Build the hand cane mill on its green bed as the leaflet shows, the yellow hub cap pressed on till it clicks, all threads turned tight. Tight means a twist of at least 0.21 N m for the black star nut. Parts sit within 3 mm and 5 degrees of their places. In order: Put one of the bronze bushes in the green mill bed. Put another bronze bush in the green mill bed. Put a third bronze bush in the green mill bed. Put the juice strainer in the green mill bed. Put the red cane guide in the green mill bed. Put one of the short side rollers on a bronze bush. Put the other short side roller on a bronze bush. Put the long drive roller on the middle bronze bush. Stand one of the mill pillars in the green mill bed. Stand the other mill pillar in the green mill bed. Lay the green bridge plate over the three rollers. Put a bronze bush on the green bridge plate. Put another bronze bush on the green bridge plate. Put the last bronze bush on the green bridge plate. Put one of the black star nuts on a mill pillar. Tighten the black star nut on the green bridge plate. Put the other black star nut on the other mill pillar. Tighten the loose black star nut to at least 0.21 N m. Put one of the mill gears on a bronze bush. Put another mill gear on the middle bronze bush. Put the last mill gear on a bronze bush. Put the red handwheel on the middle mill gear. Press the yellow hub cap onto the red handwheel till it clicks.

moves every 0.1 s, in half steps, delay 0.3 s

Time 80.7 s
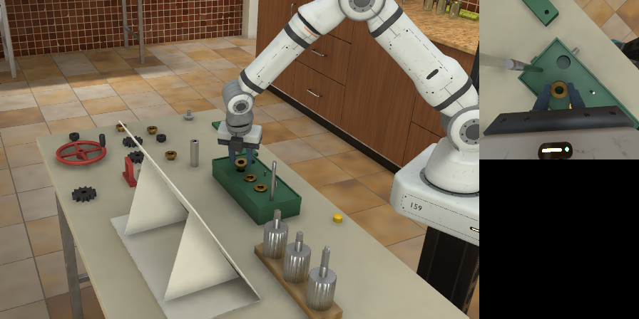C528 R508678579509595530597499477034e568555553

hold
hold
hold
R500506500
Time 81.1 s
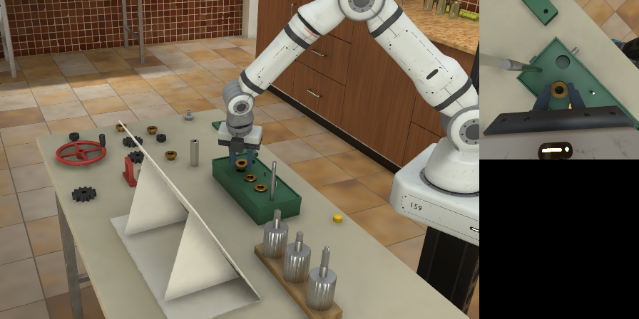C528 R508678579509595529597498477034e568555553

R500512500
R500512500
hold
hold
R500506502500500500510
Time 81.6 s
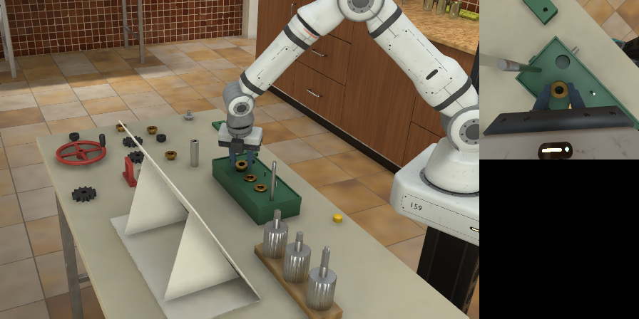C528 R508679579508595529597498477034e567556553

hold
hold
R502502500
hold
hold
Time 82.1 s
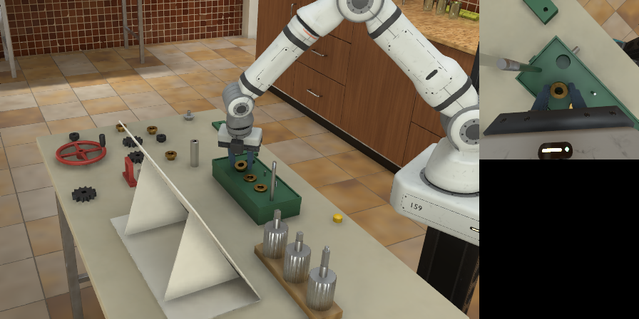C528 R508680579509595530597498477042e567556553

hold
R500484500500500500503
R500470500
R500472500500502500500
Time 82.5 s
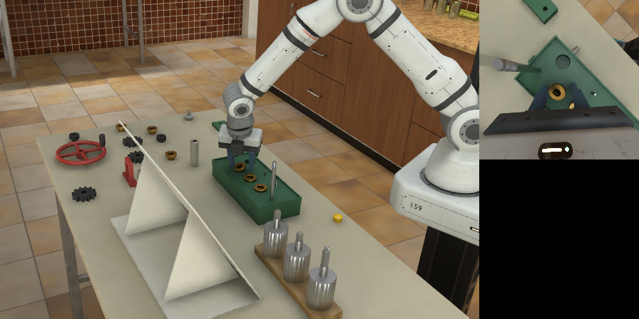C528 R508680579508595530597499477044e567556553

R500484500500504500500
R498496500502508498500
R500498500502514498500
R500500500502516498500
